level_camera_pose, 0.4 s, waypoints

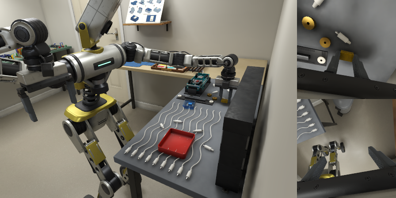R -289 252 483, 0 100 0, -63 0 -78, 110. L 380 486 914, 0 100 1, 85 0 -52, 32. Base. Camera 510, -3 45 89, 100 7 0
R428563371500600500437500422110 L595621478500600501585500448032 B500500500

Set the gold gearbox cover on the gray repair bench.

L595623478500600501586500448042
